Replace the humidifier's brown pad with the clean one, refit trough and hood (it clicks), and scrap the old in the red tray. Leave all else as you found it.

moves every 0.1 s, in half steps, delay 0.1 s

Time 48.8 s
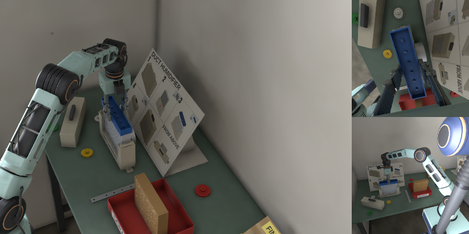C544 R459833596500600500589500546044e429735518

R500518500e495504507
hold
hold
hold
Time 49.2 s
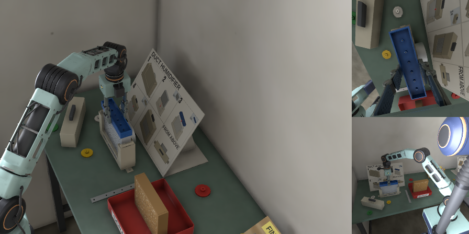C544 R459835596500600500589500546044e429736519

R500502500500500500523
hold
hold
hold
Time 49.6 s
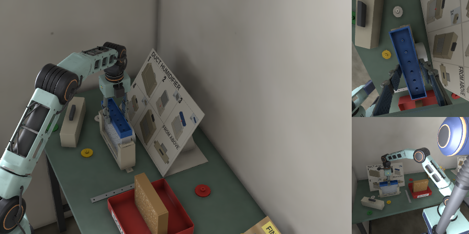C544 R459836596500600500589500546063e429736519

hold
hold
R500496500
R500480500
R500460502500500500477
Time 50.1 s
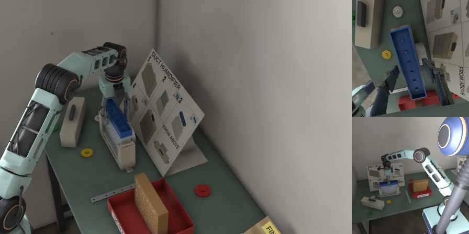C544 R459835596500600500589500546067e429735519

R493448505500502500500
R477446513500504500500
R449464530500512500500
R425488545500518500500
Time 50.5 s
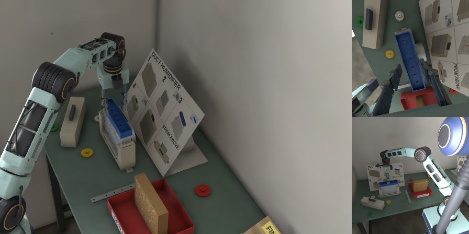C544 R455824598500600500590500543044e425733519

R412506555498526500500
R410512555500530500500
R411518553500532500500
R411522553500532502500
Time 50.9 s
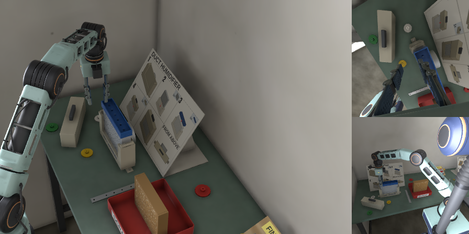C544 R439824608500600500596500527044e418737525

R413536550500530502500
R423550545502528500500
R436566538502522500500
R453576530502514500500
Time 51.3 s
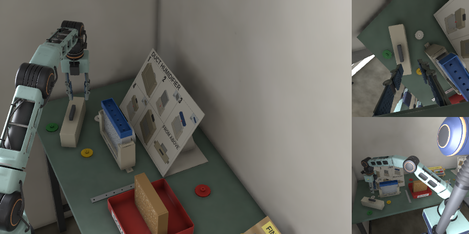C544 R420832619500600499600500504044e409747534

R474572517500508500500
R489552507502504502500
R498526500502502502500
hold
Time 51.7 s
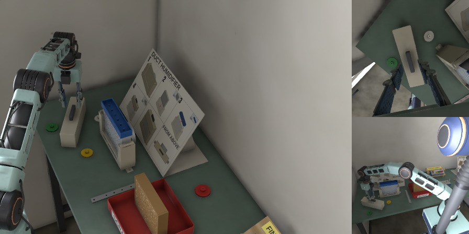C544 R413847623500600500600500496044e406756539

R500500500
hold
R500502500
R500516500
R500532498500502500500
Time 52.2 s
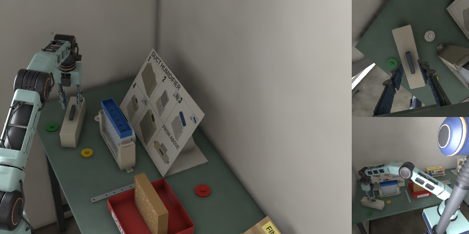C544 R413848623500600500600500496044e406756539

R500540498
R500536500
R500522500
hold
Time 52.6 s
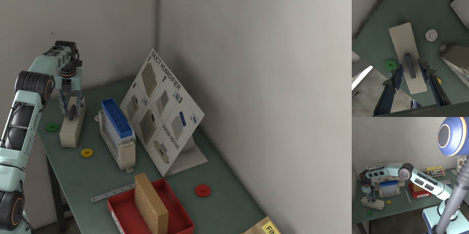C544 R413856623500600500600500495044e406759540

hold
R500500500500500500460
R500500500500500500460
R500500500500500500460
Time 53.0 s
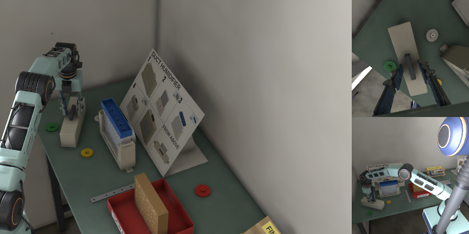C544 R413856623500600500600500495036e406759540

R500500500500500500464
R500500500
hold
hold
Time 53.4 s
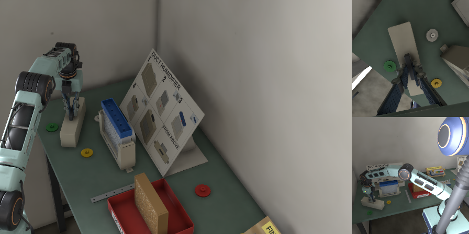C544 R413856623500600500600500495013e406759540

hold
R500498500
R500484500
R500464500
R502436500500498500500
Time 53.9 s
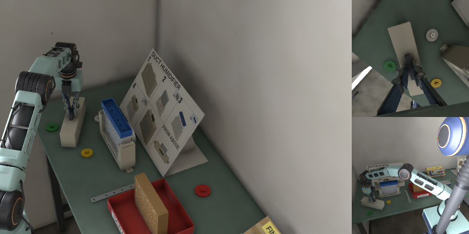C544 R413854623500600500600500495013e406757539

R504412498500496500500
R507398495500494500500
R511396493500492500500
R521398490500490500500
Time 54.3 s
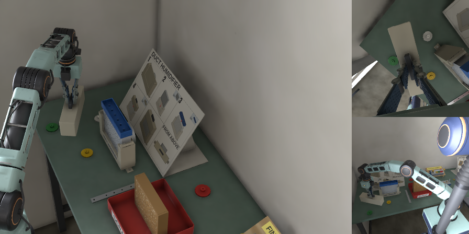C544 R414835622500600501600500499013e407749535

R528400485498488500500
R541406475498482500500
R555420467500478500500
R568438460500476500500
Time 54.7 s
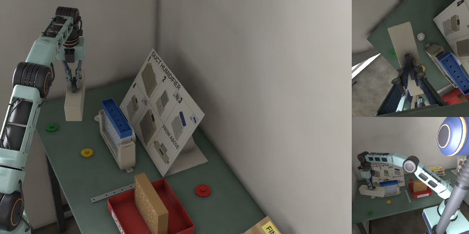C544 R422813618500600500599500510013e411741530

R579456453500472500500
R589478447498470500500
R592492445498470500500
R591500447500474498500
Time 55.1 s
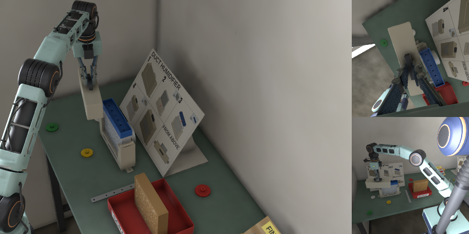C544 R440805607499600500595501532013e420734521

R587498450500478498500
R570498458500486500500
R549500470500492500500
R524500485
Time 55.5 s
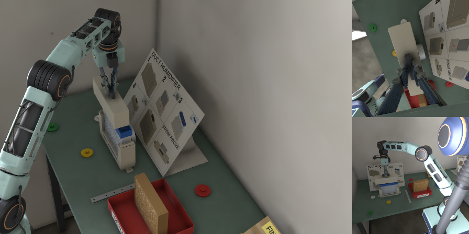C544 R457806597499600500590501545013e426730515

R507498495
hold
hold
R500516500
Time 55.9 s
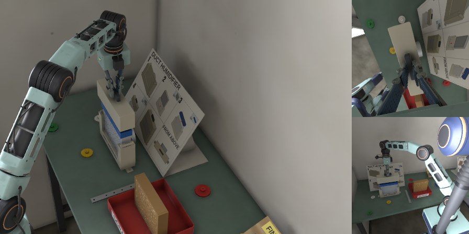C544 R459806596500600500589500546013e426730514

R500534500
R500548500
R500552500
R500556498
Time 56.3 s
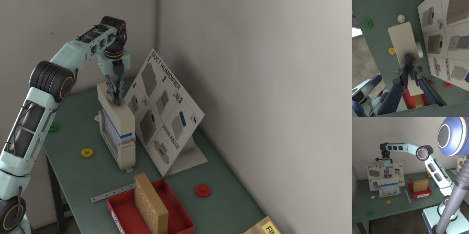C544 R459813596500600500589500546013e427731515

R500556498
R500544500
R500530500
R498524500
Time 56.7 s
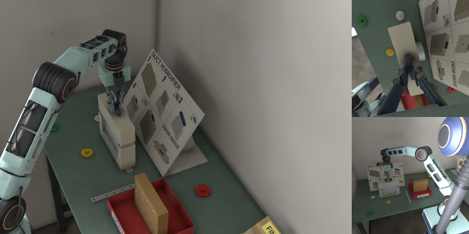C544 R459824596500600500589500546013e428733517

R498522500
R500522500
R500530500
R500530500
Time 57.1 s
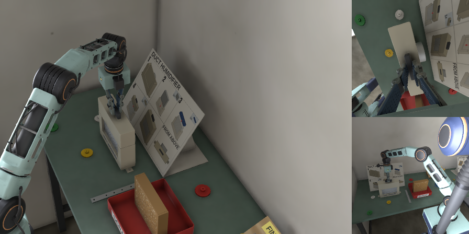C544 R458827596500600500589500546013e428734517

hold
hold
R500518500
R500508500
R500502500
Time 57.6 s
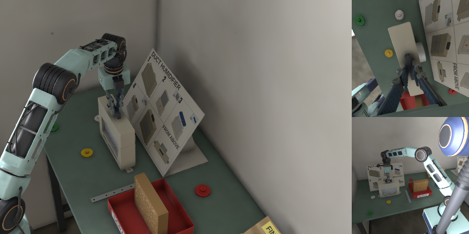C544 R458827596500600500589500546013e428733517

R500496500
hold
hold
R500496500498500500531
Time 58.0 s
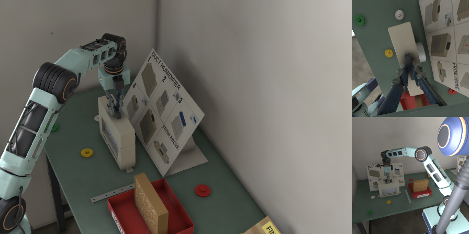C544 R458827596500600500589500546013e428733517

hold
hold
hold
hold
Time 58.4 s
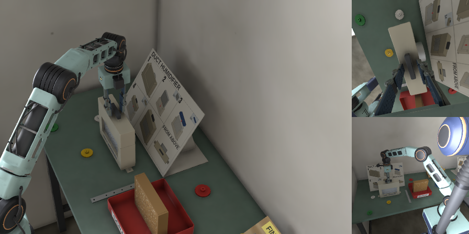C544 R458826596500600499589500546044e428733517

hold
R500488500500500500540
R502466500500500500540
R497444490500500500540
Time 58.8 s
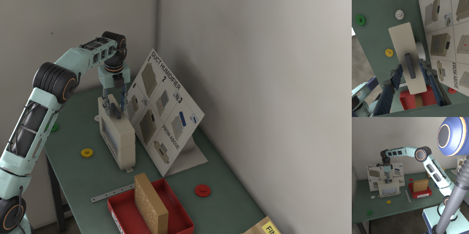C544 R459823596500600499589500546058e428733517

R489430475500500500540
R476434450500500500540e470444451
R465458424500500500540
R462478416500500500539
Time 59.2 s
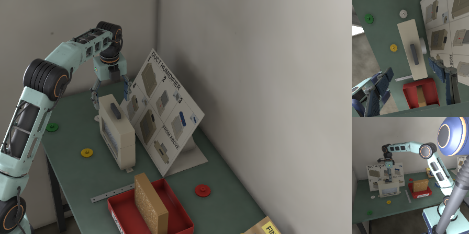C544 R454810585500600500589500546113e422721506

R470490431
R481498460
R492502483
hold
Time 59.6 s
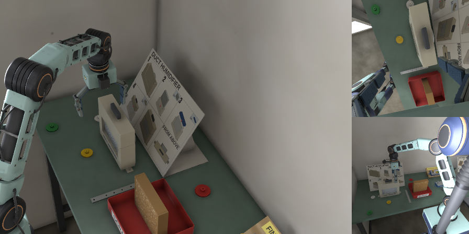C544 R449809575500600501589499545138e418714497

hold
R500500502
hold
hold
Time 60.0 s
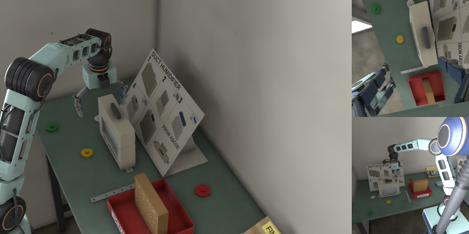C544 R449809575500600500589500545138e418714497

hold
hold
hold
hold
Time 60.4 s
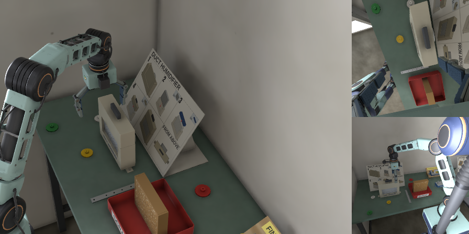C544 R449809575500600500589500545138e418715497

hold
hold
hold
hold
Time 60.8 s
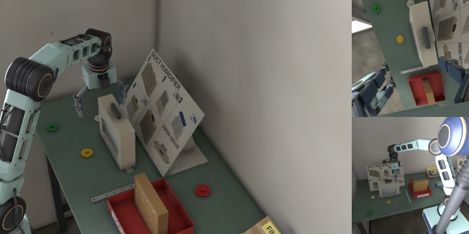C544 R449809575500600500589500545138e418715497

done
